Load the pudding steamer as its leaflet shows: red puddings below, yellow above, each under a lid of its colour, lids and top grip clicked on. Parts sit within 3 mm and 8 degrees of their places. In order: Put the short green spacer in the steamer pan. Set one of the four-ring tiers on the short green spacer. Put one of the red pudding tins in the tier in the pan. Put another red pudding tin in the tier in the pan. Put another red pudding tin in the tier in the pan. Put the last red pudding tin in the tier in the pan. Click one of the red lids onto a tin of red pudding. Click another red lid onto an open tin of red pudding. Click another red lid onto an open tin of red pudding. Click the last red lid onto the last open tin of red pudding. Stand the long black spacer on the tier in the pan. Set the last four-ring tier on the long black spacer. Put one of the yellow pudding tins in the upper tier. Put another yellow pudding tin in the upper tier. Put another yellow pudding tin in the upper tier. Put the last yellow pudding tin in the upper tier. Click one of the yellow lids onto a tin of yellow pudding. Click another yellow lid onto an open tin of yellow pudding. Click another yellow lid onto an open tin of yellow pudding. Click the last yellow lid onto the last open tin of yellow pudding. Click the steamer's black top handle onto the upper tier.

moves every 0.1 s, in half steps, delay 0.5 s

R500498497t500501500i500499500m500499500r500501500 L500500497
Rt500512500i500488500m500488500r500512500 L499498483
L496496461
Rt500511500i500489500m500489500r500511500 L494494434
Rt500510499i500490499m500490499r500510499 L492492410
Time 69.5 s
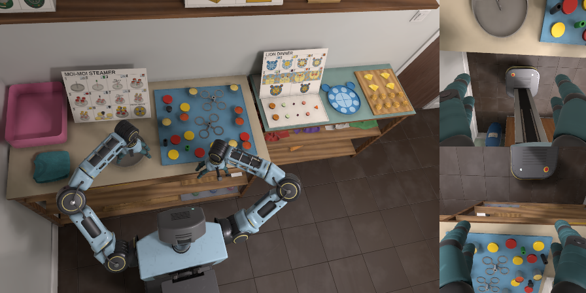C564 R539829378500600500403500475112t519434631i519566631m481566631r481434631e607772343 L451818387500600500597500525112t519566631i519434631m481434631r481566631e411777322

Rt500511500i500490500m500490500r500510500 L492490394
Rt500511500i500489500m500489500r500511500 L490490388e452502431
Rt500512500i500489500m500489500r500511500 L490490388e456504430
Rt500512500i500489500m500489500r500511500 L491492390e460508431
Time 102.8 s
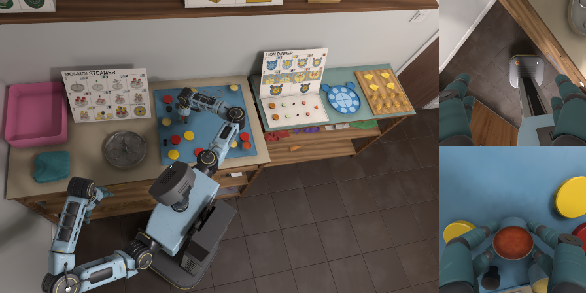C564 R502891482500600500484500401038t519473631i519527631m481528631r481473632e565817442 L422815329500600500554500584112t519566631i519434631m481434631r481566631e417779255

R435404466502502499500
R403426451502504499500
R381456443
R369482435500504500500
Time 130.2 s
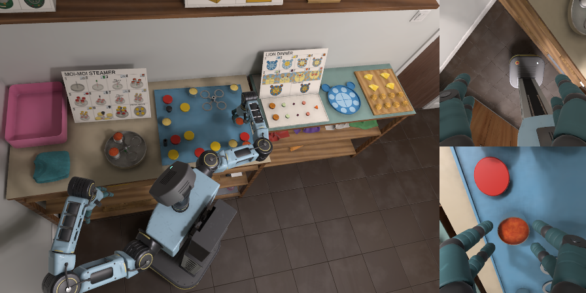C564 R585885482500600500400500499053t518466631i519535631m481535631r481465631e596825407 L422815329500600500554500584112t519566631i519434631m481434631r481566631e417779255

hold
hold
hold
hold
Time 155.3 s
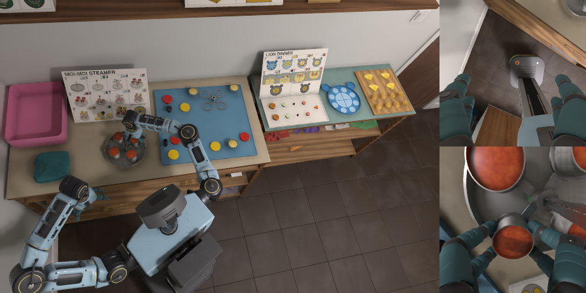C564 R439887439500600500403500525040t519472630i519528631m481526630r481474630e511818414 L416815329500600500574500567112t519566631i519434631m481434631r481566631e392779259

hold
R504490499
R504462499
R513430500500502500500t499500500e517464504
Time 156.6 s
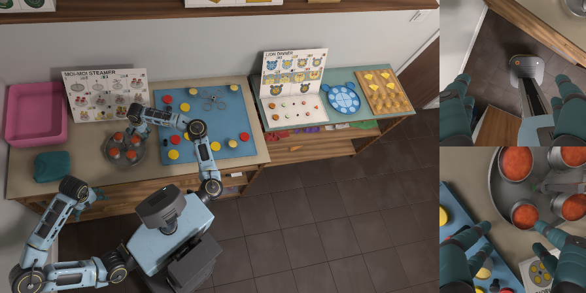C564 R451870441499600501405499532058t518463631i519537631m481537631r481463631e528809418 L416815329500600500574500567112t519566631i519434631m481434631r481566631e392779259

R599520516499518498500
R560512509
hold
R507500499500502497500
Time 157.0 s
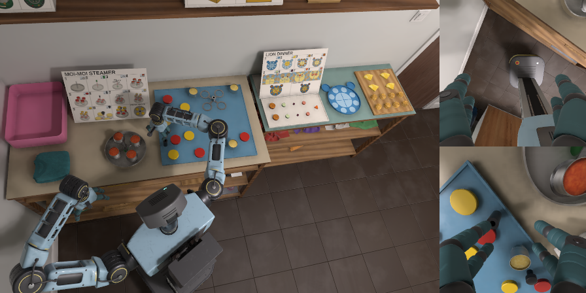C564 R477875446499600501412499547058t518463631i519537631m481537631r481463631e551811417 L416815329500600500574500567112t519566631i519434631m481434631r481566631e392779259

hold
hold
hold
hold
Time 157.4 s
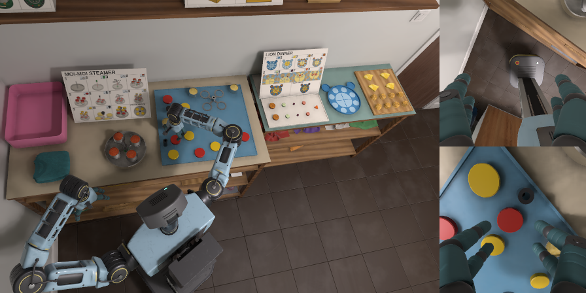C564 R492878449499600500417499556058t518463631i519537631m481537631r481463631e561813415 L417815329500600500574500567112t519566631i519434631m481434631r481566631e392779259

hold
hold
R500498497
hold
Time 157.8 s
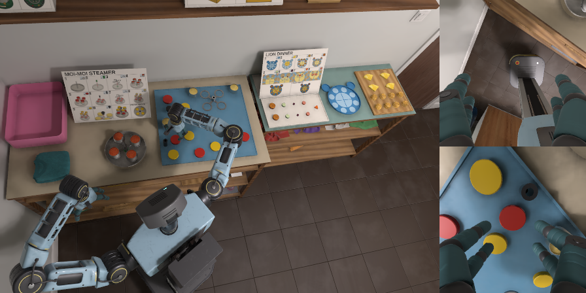C564 R493878449500600500417500556058t518463631i519537631m481537631r481463631e561813415 L416815329500600500574500567112t519566631i519434631m481434631r481566631e392779259

R500498497
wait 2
R500526497
R499552496
R499570496
R500570497
R502558499
R500546497e488508505
R500532497e490504503
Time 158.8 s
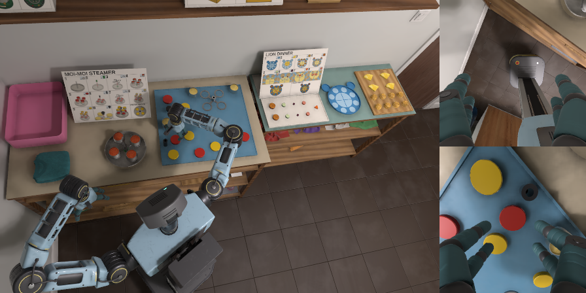C564 R493880449500600500417500556058t518463631i519537631m481537631r481463631e560814415 L416815329500600500574500567112t519566631i519434631m481434631r481566631e392779259

R502520499e496502501
R503510497e494504502
R502504499e500498500
hold
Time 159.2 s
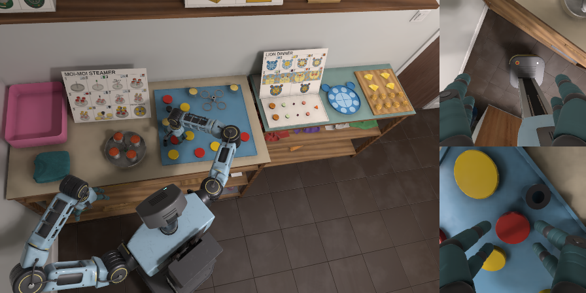C564 R493892449500600500417500556058t518463631i519537631m481537631r481463631e558817416 L416815329500600500574500567112t519566631i519434631m481434631r481566631e392779259

hold
hold
Rt500505500i500495501m500495500r500505500
hold
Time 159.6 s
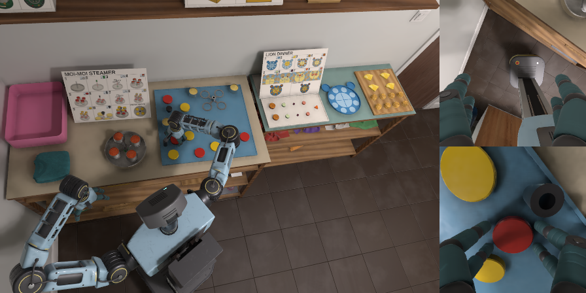C564 R493896449500600500417500556058t518463631i519537631m481537631r481463631e558817416 L416815329500600500574500567112t519566631i519434631m481434631r481566631e392779259

Rt500505500m500495500
Rt500504500i500495500m500495500r500505500
Rt500504499i500494499m500494499r500506499
Rt500513497i500480495m500481495r500520495
R500494497t500520494i500469490m500470490r500530490
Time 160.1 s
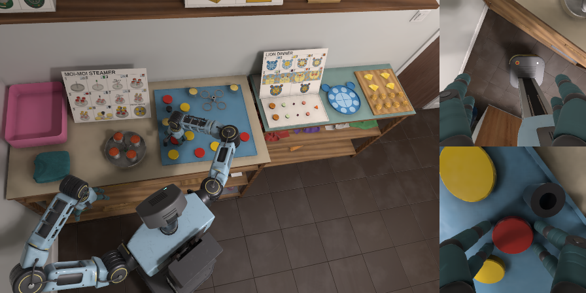C564 R493896449500600500417500556054t518465631i519535631m481536631r481465632e558817416 L416815329500600500574500567112t519566631i519434631m481434631r481566631e392779259

R497468497500498500500t500518495i500472491m500473491r500528491
R495436494t500514497i500478494m500479494r500521494
R491398492500496500500t500510498i500482496m500483496r500517496
R481378487500494500500t500508499i500485497m500487497r500513497
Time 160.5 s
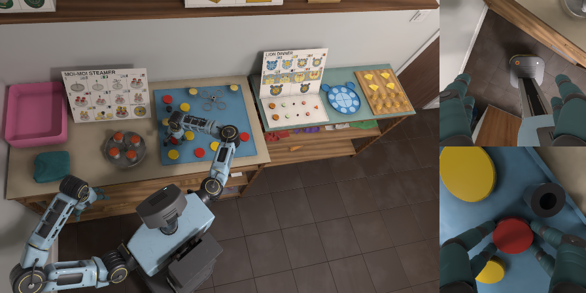C564 R493896449500600500417500556044t518470631i519531631m481530631r481470631e558817416 L416815329500600500574500567112t519566631i519434631m481434631r481566631e392779259

R454388471500486500500t500507499i500488497m500489498r500511497
R423412452499476498500t499506499i500489498m500491498r500510498
R399434439499468498500t499505499i500490498m500492499r500509498e426470518
R386440434499466498500i500491498
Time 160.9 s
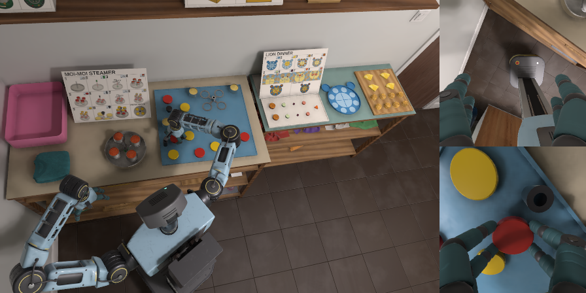C564 R492887448500600500417500555042t519471630i519530631m481529631r481471631e559815415 L416815329500600500574500567112t519566631i519434631m481434631r481566631e392779259

R389430434500466500500r500509498
R396418436498468501500t500506499i500490498m500491498
R400410438498468501500i500489498m500490498r500510498
R400416438498468501500e404460492
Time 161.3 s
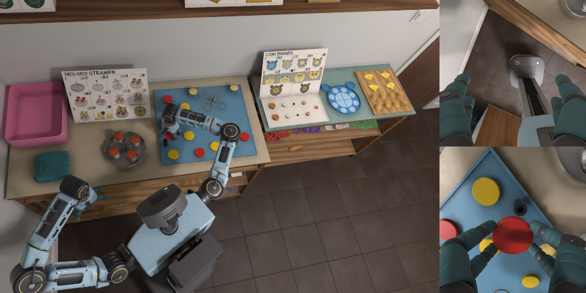C564 R481871442500600500411500545043t519471631i519530631m481529631r481471631e553810417 L417815329500600500574500567112t519566631i519434631m481434631r481566631e392779259

R391444432500466500500
R387478431501464502500
R396506436501466502500
R416518447500472503500
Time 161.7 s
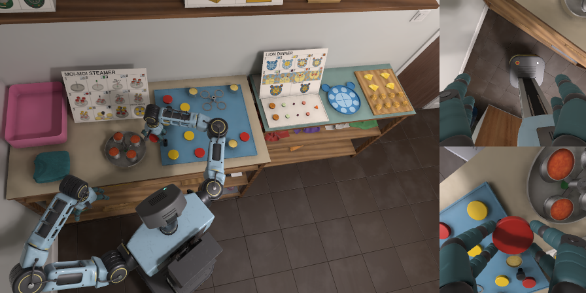C564 R462858431500600500404500527044t519471631i519530631m481530631r481471631e538805418 L416815329500600500574500567112t519566631i519434631m481434631r481566631e392779259

R449516467
R479508484
R496502495501498502500
hold
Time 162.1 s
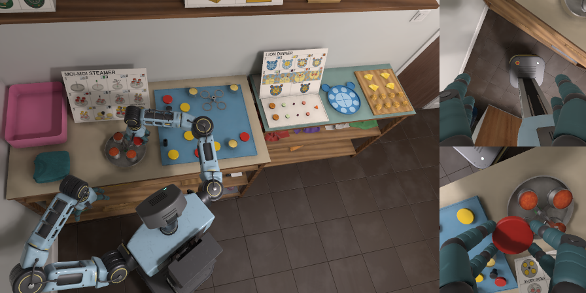C564 R443851420501600500400501506044t519471631i519530631m481530631r481471631e520801415 L416815329500600500574500567112t519566631i519434631m481434631r481566631e392779259

hold
R504520502t500508499i501486497m501487497r501513497
R504542502t500514497i501477493m501478494r501522494e503512503
R506572500t499518495i501472490m501473491r501527491
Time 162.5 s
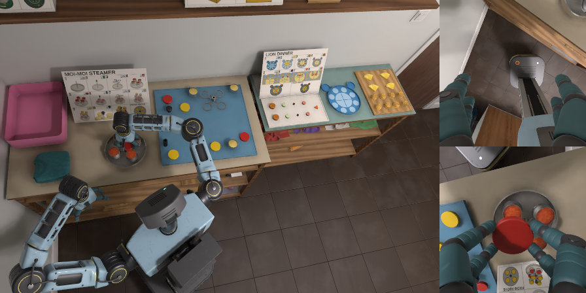C564 R437853416500600500400500499044t519471631i519530631m481530631r481471631e513802414 L416815329500600500574500567112t519566631i519434631m481434631r481566631e392779259

R504590502t499517495i501472491m501474491r501526491
R503596500t499516496i501474492m501476492r501525492
R503588500t499515497i501476493m501477493r501524493
R503568497t499514496i501476493m501477493r501523493
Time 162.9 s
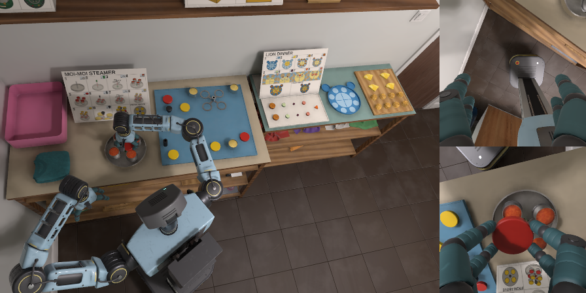C564 R437856416500600500400500499043t519471631i519530631m481529631r481471631e513803414 L416815329500600500574500567112t519566631i519434631m481434631r481566631e392779259

R503550497i501477493m501478493r501522493
R503528497t499514497i501477494m501478494r501522494
Ri501477494m501478494r501522494
Ri501476493m501477493r501523493
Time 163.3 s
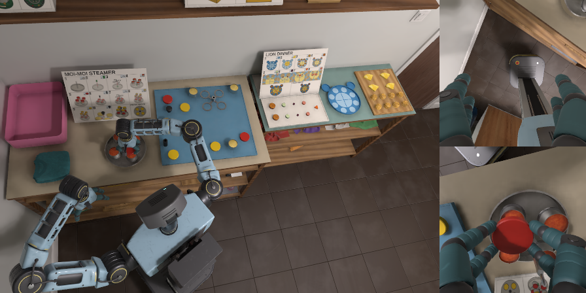C564 R437872416500600500400500499042t519472630i519529631m481529631r481472631e513810415 L416815329500600500574500567112t519566631i519434631m481434631r481566631e392779259

hold
Ri501477493m501478493r501522493
hold
hold
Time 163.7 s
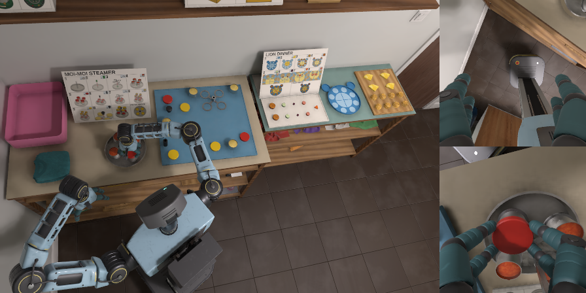C564 R437879416500600500400500499042t519471630i519529631m481529631r481471631e513813415 L416815329500600500574500567112t519566631i519434631m481434631r481566631e392779259

R503498500i501477494m501478494r501522494
Ri501477494m501478494r501522494
Ri501477494m501478494r501522494
Ri501477494m501479494r501522494
Ri501478494m501479494r501521494
Rt500513497i501478494m501479494r501521494
Ri501478494m501479494r501521494
R503502500i501478494m501479494r501521494
R502504499t499513497i501478494m501479494r501521494
R502508499i501478494m501479494r501521494
R502510499i501478494m501479494r501521494
R502514499i501478494m501479494r501521494e496502498
R502516499i502478494m502479494r502521494e496502498
R503516497i502478494m502479494r502521494
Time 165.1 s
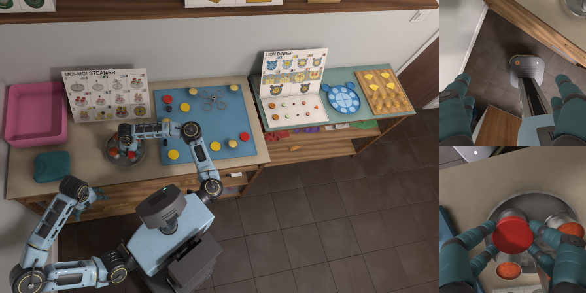C564 R437879416500600500400500499042t519471630i519529631m481529631r481471631e513813415 L416815329500600500574500567112t519566631i519434631m481434631r481566631e392779259

R503514497i502478494m502479494r502521494
R502512499i502478494m502479494r502521494
Ri502478494m502479494r502521494
R503508500i502478494m502479494r502521494
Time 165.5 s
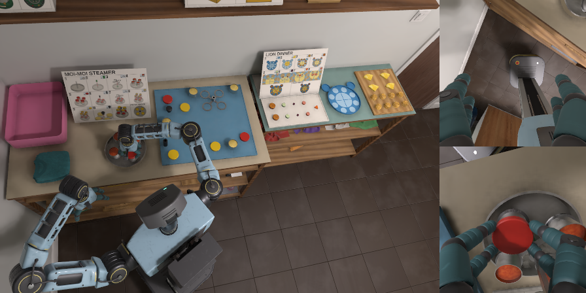C564 R437881416500600500400500499042t519471630i519529631m481529631r481471631e513813415 L416815329500600500574500567112t519566631i519434631m481434631r481566631e392779259

Ri502478493m502479494r502521494
Ri502478493m502479494r502521494
Ri502478494m502479494r502522494
R503510500t499514497i502478494m502479494r502522494
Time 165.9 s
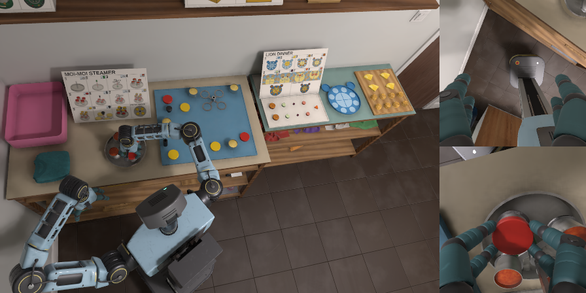C564 R437883416500600500400500499042t519471630i519529631m481529631r481471631e513814415 L416815329500600500574500567112t519566631i519434631m481434631r481566631e392779259

R503516500i502477493m502479493r502522493
R502520499i502477493m502479493r502522493
R503524500i502478494m502479494r502522494
R503524500t499515496i502477493m502478494r502523493
R503524500t500516496i500476493m500477494r500524493
R503518500
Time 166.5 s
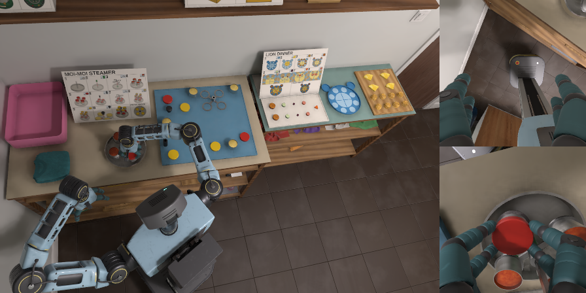C564 R437883416499600501400499499042t519471631i519529631m481528630r481471631e513814415 L416815329500600500574500567112t519566631i519434631m481434631r481566631e392779259

R503508500i500475492m500476493r500525492
R503502500
R503498500
R502496499
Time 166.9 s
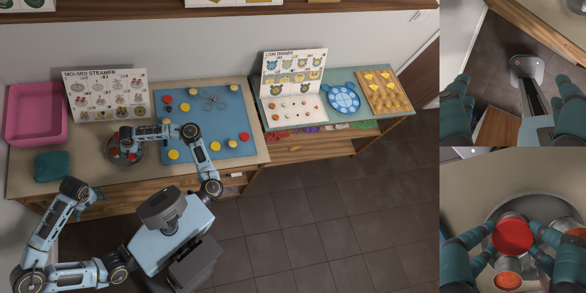C564 R437884416499600501400499499041t519471630i519529630m481528630r481471630e512815415 L417815328500600500574500567112t519566631i519434631m481434631r481566631e392779259

R502494499
R502492499
hold
hold
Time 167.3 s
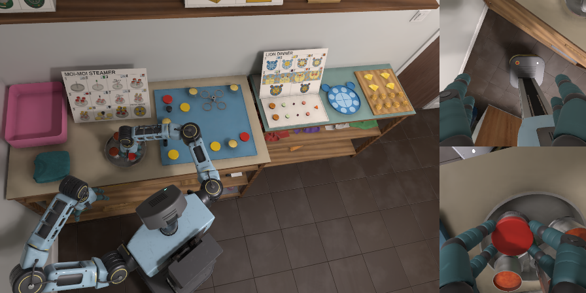C564 R437883416500600501400500499041t520471630i519529630m481528630r481471630e513814415 L416815329500600500574500567112t519566631i519434631m481434631r481566631e392779259

hold
Ri500476493m500477493r500524493
hold
Rt499508498i500488497m500488497r500512497
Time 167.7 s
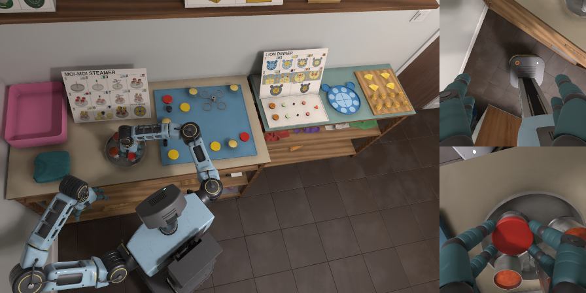C564 R437883416500600500400500499041t520471630i519529630m481528630r481471631e512814415 L416815329500600500574500567112t519566631i519434631m481434631r481566631e392779259

Rt500499500i500499500m500499500r500500499
Rt500498500i500502500m500502500r500498500
Rt500496500i500504500m500504500r500496500
Rt500494500i500506500m500507500r500494500
Rt499493500i500507500m500507500r500494500
Rt499496500i500505500
Ri500502501m500502501
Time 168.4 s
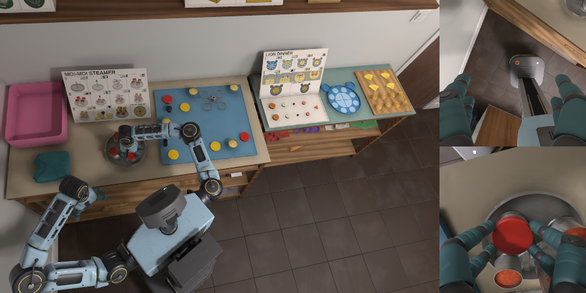C564 R437882416500600500400500499045t520469631i519531631m481530630r481469630e512814415 L416815329500600500574500567112t519566631i519434631m481434631r481566631e392779259

R507484499r500499501
R517454501
R548440507e547466513
R591448515500498500500t500500501
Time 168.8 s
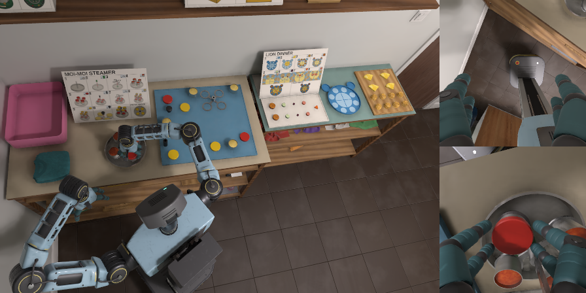C564 R437882416500600500400500499058t519463631i519537631m481536630r481464630e512814415 L416815329500600500574500567112t519566631i519434631m481434631r481566631e392779259

R629472520499496498500
R651492524
R660504525499496498500
R661510524499496498500
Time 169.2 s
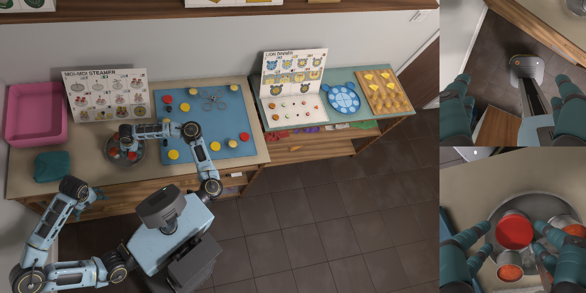C564 R439877416500600500400500499058t519463630i519537632m481537631r481462631e516811416 L416815329500600500574500567112t519566631i519434631m481434631r481566631e392779259

R660512522497496497500
R660512522497496497500e644516460
R660512522497496497500e640516445
R660512522499496498500
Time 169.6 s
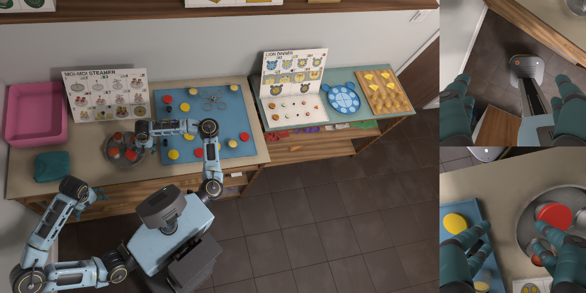C564 R462873420499600501400499496058t519463631i519537632m481537631r481462631e539810419 L416815329500600500574500567112t519566631i519434631m481434631r481566631e392779259

R660512522500496497500
R660512522499496496500
R647510520499496496500
R626508516
